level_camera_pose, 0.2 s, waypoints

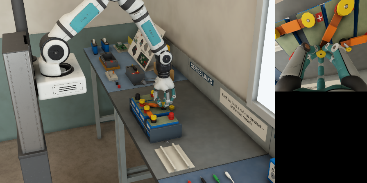R 103 888 1661, 0 100 0, 81 0 59, 21, tips 0 -18 146, 17 -5 146, 11 15 146, -11 15 146, -18 -6 146. Base. Camera 1858, -1 44 90, 100 3 0
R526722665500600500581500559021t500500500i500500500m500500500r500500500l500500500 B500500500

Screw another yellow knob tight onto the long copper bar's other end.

R526722665500600500599500516006t500512494i482504489m487488490r511484490l516506491
